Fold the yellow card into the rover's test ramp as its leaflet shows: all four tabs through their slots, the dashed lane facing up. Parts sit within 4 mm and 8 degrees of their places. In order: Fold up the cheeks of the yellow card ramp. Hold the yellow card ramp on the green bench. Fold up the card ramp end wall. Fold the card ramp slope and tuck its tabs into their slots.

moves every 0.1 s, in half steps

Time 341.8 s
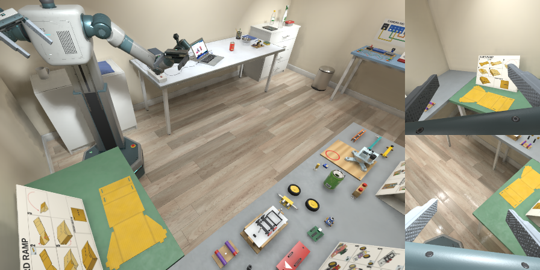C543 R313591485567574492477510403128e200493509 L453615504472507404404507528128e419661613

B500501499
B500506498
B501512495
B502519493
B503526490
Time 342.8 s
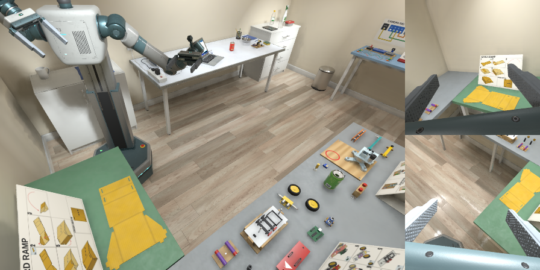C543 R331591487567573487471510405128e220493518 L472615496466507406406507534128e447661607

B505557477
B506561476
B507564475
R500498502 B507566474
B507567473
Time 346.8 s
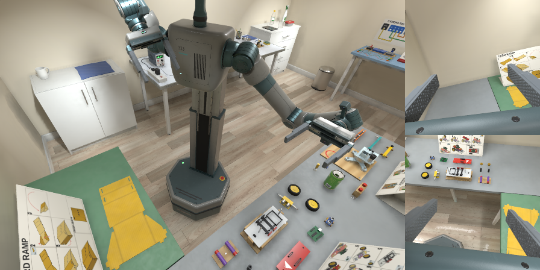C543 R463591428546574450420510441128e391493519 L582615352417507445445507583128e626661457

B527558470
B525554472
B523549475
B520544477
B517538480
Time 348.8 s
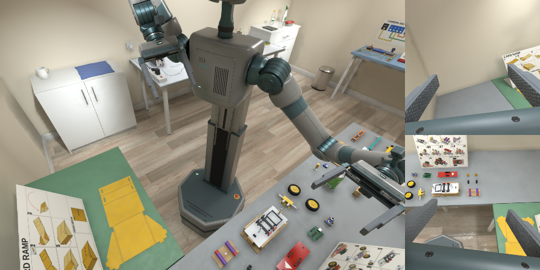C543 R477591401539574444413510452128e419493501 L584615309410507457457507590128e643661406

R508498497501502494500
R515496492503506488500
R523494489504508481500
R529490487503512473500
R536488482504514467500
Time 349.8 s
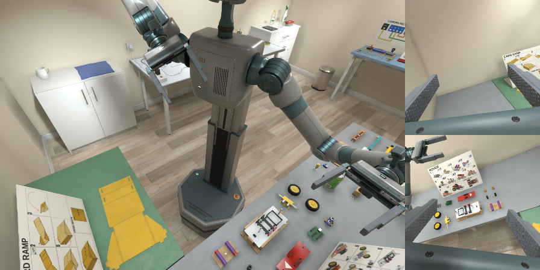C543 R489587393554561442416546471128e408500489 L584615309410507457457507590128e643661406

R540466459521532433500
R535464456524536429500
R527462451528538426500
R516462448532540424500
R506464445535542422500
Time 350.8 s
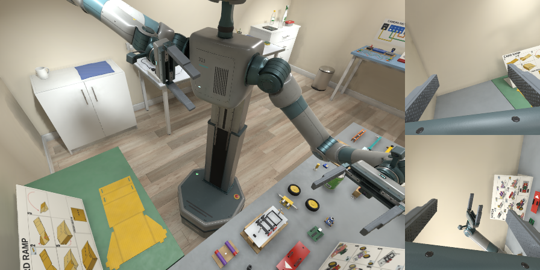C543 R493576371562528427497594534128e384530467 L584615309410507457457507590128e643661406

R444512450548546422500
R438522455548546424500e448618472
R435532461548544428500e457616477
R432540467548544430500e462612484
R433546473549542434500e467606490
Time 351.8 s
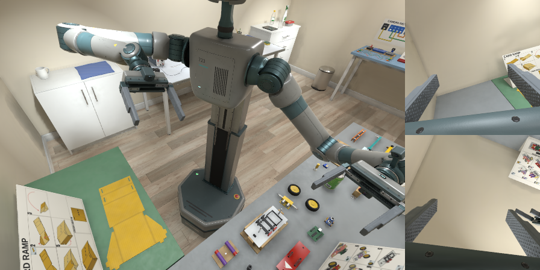C543 R469590358541533415584523550128e370570461 L584615309410507457457507590128e643661406

R460550505532526464500e490564503
R464544506529522469500e491554507
R471538507525518473500e493548507
R477530507520514480500
R483522508514510484500
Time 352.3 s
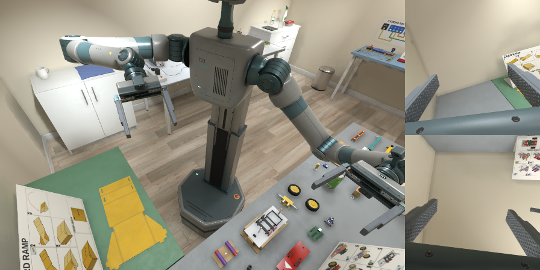C543 R463598358537541417592497540128e368581463 L584615309410507457457507590128e643661406

R491514507
R494508505504504496500
R498502504
hold
hold
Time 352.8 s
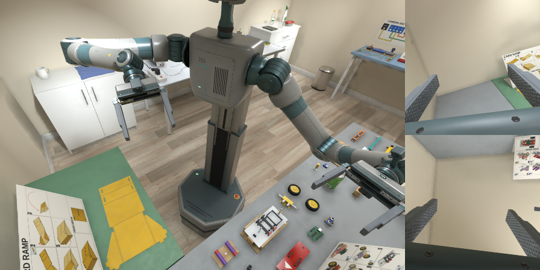C543 R461601359536543417593490536128e368582463 L584615309410507457457507590128e643661406

hold
hold
hold
R499496508
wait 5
R498498502
R498498500502502496500
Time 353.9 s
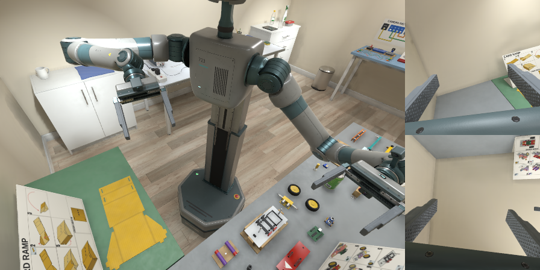C543 R461601359536543417593490536128e368582463 L584615309410507457457507590128e643661406

R498500496503504492500
R497502490504508485500e505526487
R494504485506512481500e502538486
R492506479507514475500e508550481
R487508473511518469500e508556481
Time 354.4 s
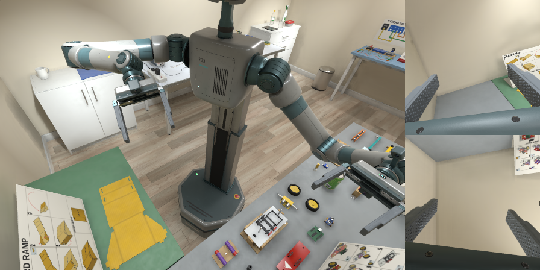C543 R461601357536542417593481530128e368587461 L584615309410507457457507590128e643661406

R482512468512522462500e512566479
R480514464513524458500e514576478
R475520461515528452500e518586478
R469526459518530448500e522594479
R463532458520534441500e522600485
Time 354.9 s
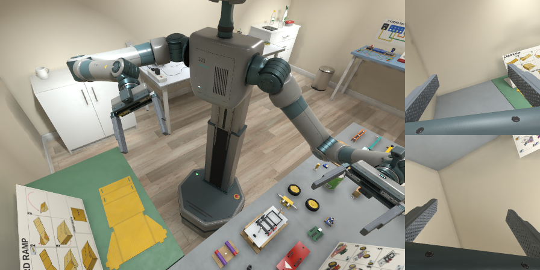C543 R457605349534541415587453512128e370601458 L584615309410507457457507590128e643661407

R457540457521538437500e529610487
R451548457523540435500e533616490
R445558460526542431500e540620493
R440570465528544428500e542622501
R432582469530548426500e549624506
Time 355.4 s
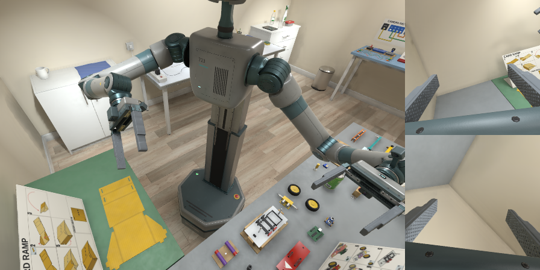C543 R448614340530541414558421482128e376622456 L584615309410507457457507590128e643661406

R429594476532550426500e552624512
R426604482532552426500e557622520
R424614490532552428500e559620525
R423624499534552428500e562616531
R426630508534552430500e564610535
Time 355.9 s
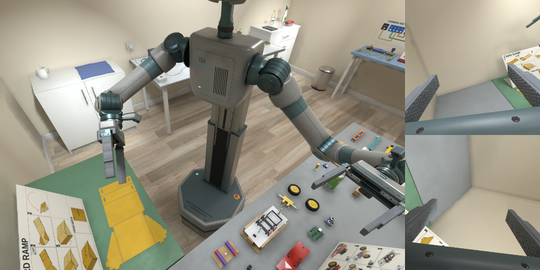C543 R434634336523547415504412452128e386645460 L584615309410507457457507590128e643661406

R430634518534552432500e565602539
R436636525533550436500e565594541
R441638533531548440500e563586543
R448634538530546446500e561578541
R455626543529542450500e559568540
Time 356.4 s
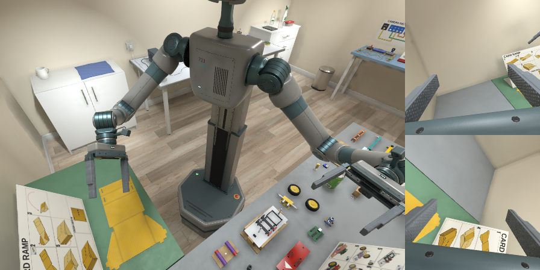C543 R422660340519557420452434442128e398663468 L584615309410507457457507590128e643661406

R461616545527538457500e554558536
R469604544524534461500e548550533
R474590541520530467500e542540529
R480574536517524474500e533532524
R485554530514518480500
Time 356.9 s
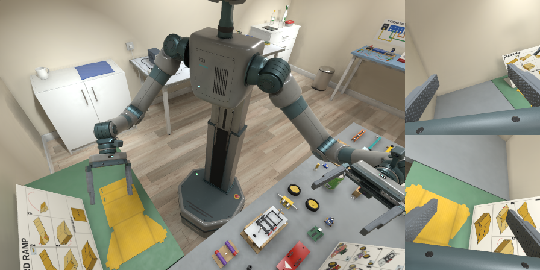C543 R415680348517564425425459448128e407673475 L584615309410507457457507590128e643661406

R490536521509512487500
R493520513505508493500
hold
R498502504
hold
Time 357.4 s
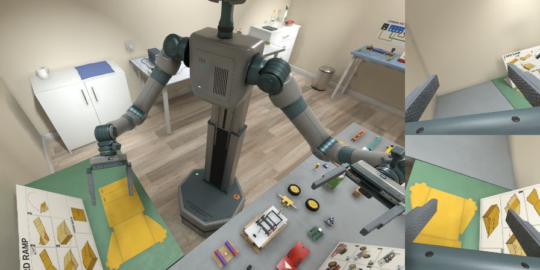C543 R414685350517566427420466450128e409675477 L584615309410507457457507590128e643661406

hold
R497532508500500500465 L461518508498506496492
R495568511500500500460 L421540515493512491484
R498604500500500500460 L386558521491516489500
R500620486500500500460 L372566525490518487492
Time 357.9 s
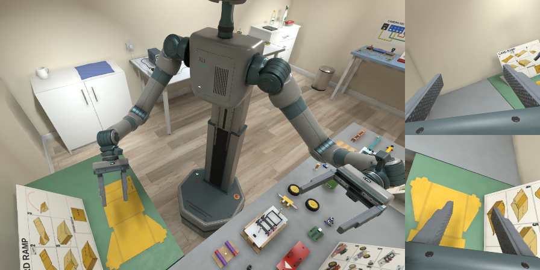C543 R414695350517567427420466450056e412677479 L573621310408509461462511592104e641663406

R505626471500500500460 L368568525490520485500
R508626465500500500460 L368570525490520485491
R510614465500500500469 L370570525490520485500e461524476
R511598469 L370572525490520485492
R506568479 L370572525490520485500
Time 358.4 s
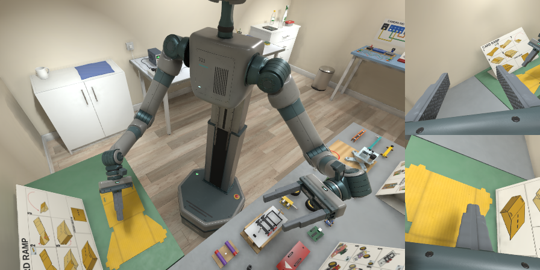C543 R415718344517567428420466450000e419680476 L548635314405516473476520595087e634668403

L370572525490520485492
L372574527488520485500
L372574527488520485492
L372574525488520487500
R500498502 L372576525490518485492e437524459
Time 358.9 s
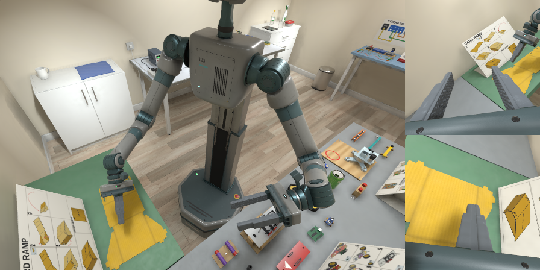C543 R415721343517567428420466450000e421681475 L523650318404523484491528595063e626671396

L374578522490518485500e431524458
L374578522490518485492e427524458
L376578522490520485500e423522458
L376580524490520485492
L378580524490520485500
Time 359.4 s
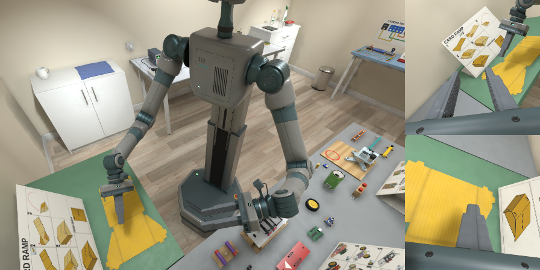C543 R415721343517567428420466450000e421681475 L499665322405531495506535594047e612676389

L378582524490520485491
L380584524490518485500
L380586522490518485492
L382586522488518485500
L384588521488520485492
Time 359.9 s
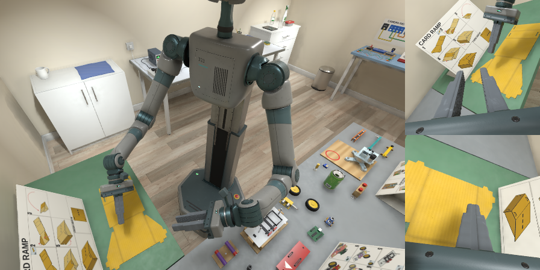C543 R415721343517567428420466450000e421681475 L475682326408540504521539589022e595679383

L386590523488520483500
L388594523490520483492
L392596520490518485500
L396600520490518485494
L402606519488518485500
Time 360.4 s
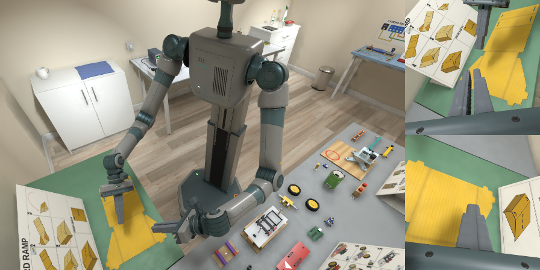C543 R415721343517567428420466450000e421681475 L454700329414549513537542583006e576680378

L408608519488518485494
L425608517490516485500
L443598515490514487500
L467570510
L485540508495506494500
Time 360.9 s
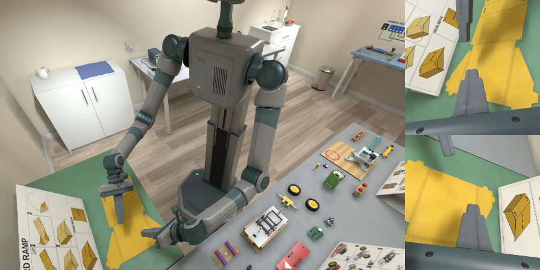C543 R415721343517567428420466450000e421681475 L441719332420557519548543576000e560679376

hold
hold
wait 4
R502498500 L500496502
L502494502
R504498498
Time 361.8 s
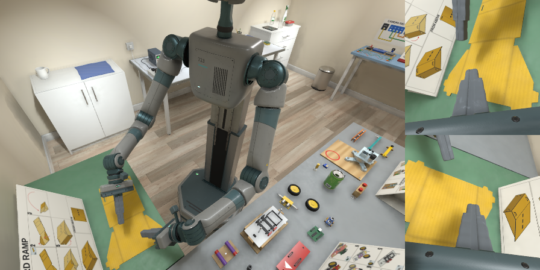C543 R415721343517567428420466450000e421681475 L441720332420558519549543575000e559678376

L502496502
hold
hold
R500496502
hold
R501512508e494500505 L493514505
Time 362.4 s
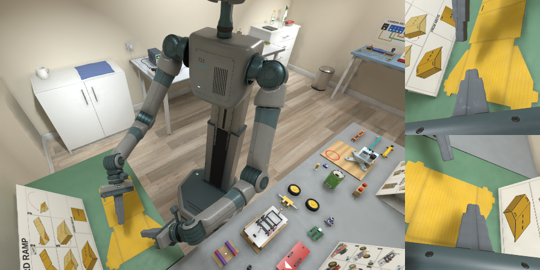C543 R416721342517567428420466450000e421681475 L441720332420558519549543575000e559678376

R500540520 L477542507
R499566528 L465568510
R499580530 L461582510
R499576524 L467580510
R500564516 L479570506
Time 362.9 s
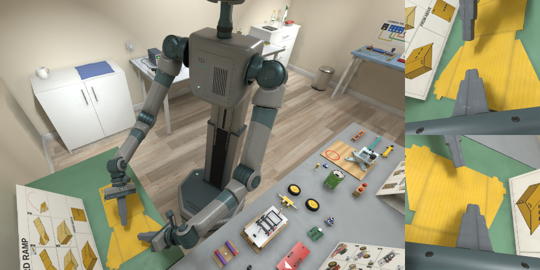C543 R415734346517567428420466450000e423683478 L434733333420557519549543575000e551679377

R501552510 L491558505
R503544506 L496552502
R501532508 L499540508500498500500
R498520516500498500500 L496526517
R490512535500496500500 L492520535500496498500
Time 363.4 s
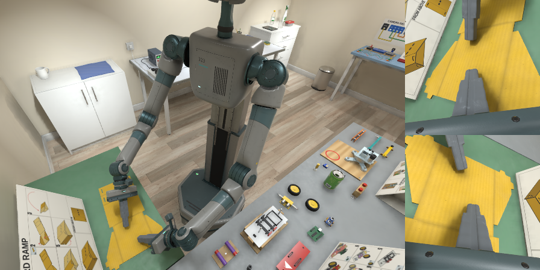C543 R415740347517566427420466450000e424683478 L433739334419556518548544576000e547678379

R482512558502494500500 L485520560500494496500
R475512577502494500500e467494562 L479520583502494496500
R470512586504492500500e464492569 L475520597502494496500
R470514590504492502500e464488571 L474520604502494496500
R470514588506490501500e467488566 L472520606504494496500
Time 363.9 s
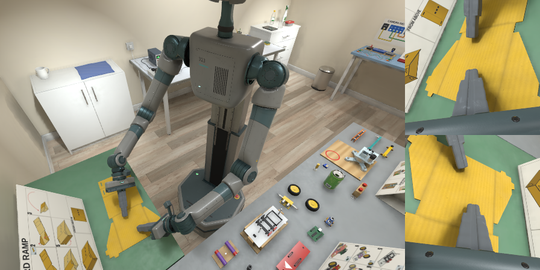C543 R410739361520565427423465447000e419682490 L429739347418556513544545578000e550684388

R475514581504492502500e471488562 L475522597503494494500
R478514569504492500500e478490553 L477520585
R486504554e480490540 L483520566504498496500
R492490533
R494472501
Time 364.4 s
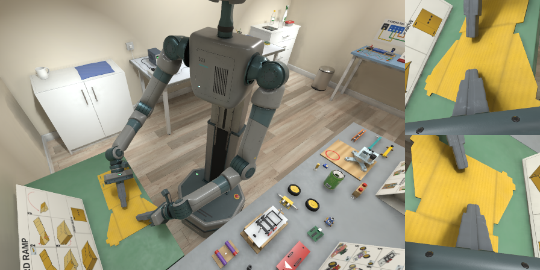C543 R407739371523566429425466444000e414680500 L426739358418556510541545579000e551688398

R489452459 L500520514
R479446418
R473456390 L501520512
R470474377
R469484371
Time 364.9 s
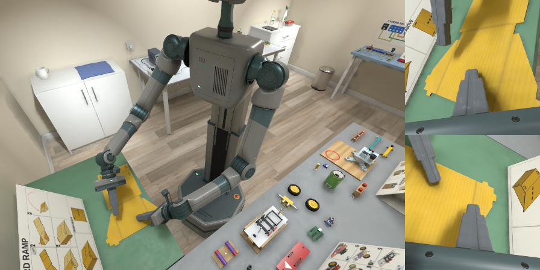C543 R402732355524566429425466443000e412678486 L426739358418556511541545580000e551688398

R475492390
R484494427
hold
hold
hold
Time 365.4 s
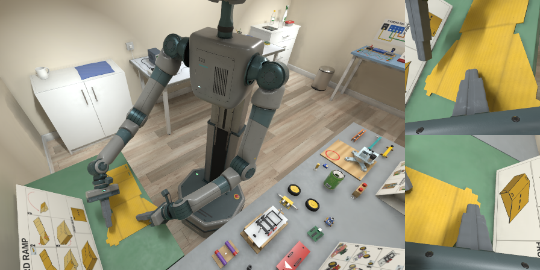C543 R400731343524567429425466443000e412674470 L426739358418556511541545580000e551688398

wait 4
R498500500
hold
hold
hold
R500500500
hold
hold
R483512474500504500500
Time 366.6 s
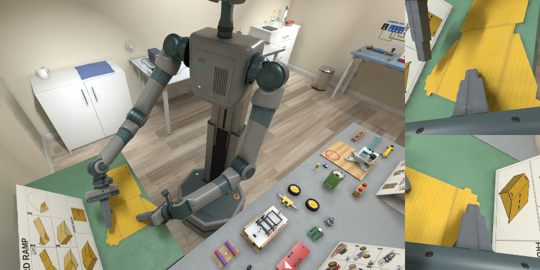C543 R399731343523567429425466443000e412674470 L426739358418556511541545580000e551688398

R468526447500508500500
R463538438500510500500
R470544445
R482542468500506502500
R494532487
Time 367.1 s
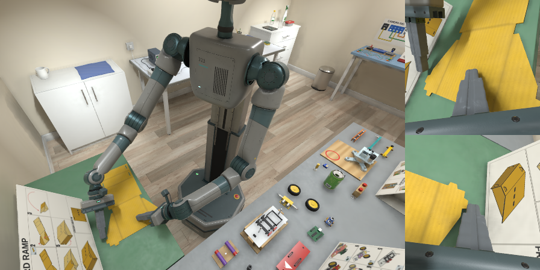C543 R394738333520566428422466447000e414671457 L426739358418556511541544580000e551688398

R506520501
R513508511
R518502514
R515498512
R511492509
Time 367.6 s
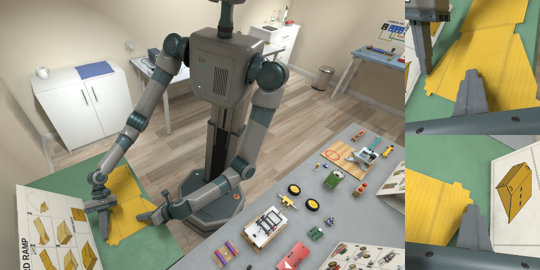C543 R396740334519566428422465448000e416672458 L426739358418556511541545580000e551688398

R509486507
R509480507
R511472509e488498515
R515468510
R517464512
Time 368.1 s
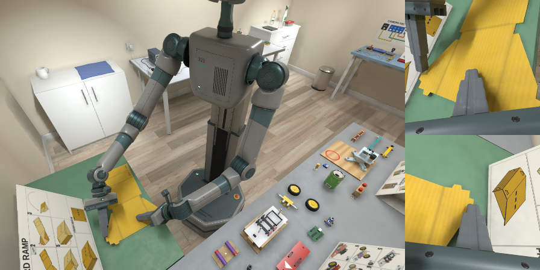C543 R397735335518566427422465448000e415673461 L426739358418556511541544580000e551688398

R524464517
R531464521
R537468524
R541472527
R546482531
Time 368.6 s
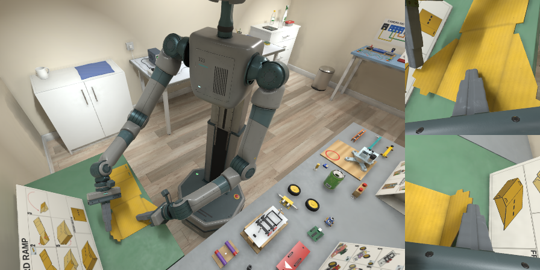C543 R402728338518566427422465448000e414675468 L426739358418556511541545580000e551688398

R550490533
R550502535
R550512535
R546524531
R541530527
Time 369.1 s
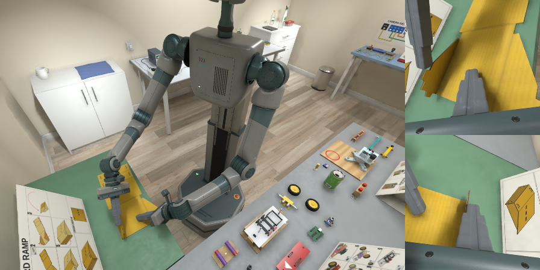C543 R411728344519566427422465448000e417679475 L426739358418556511541545580000e551688398

R537536524
R531540521
R524538515
R517536512
R511530507
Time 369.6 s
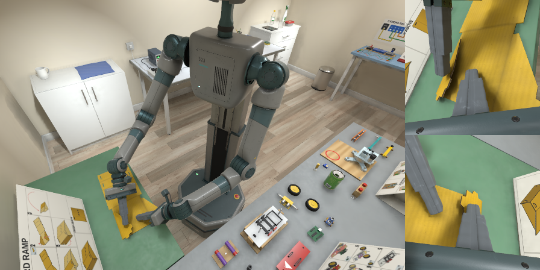C543 R416735347519566428422465448000e421682479 L426739358418556511541545580000e551688398

R506524503
R502518504
hold
hold
hold
L501500512
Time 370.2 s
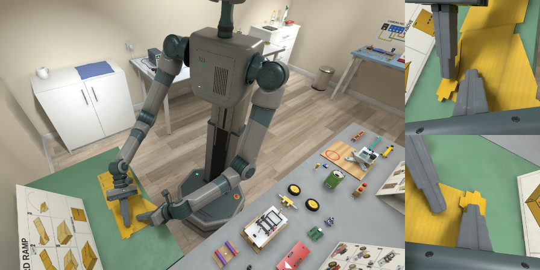C543 R416738348519566428422466448000e422682479 L426739358418556511541545580000e551688398

L499484508
L492470487507496493500
L484460462513492492500
L472462431517486492500
L468478415519484490500
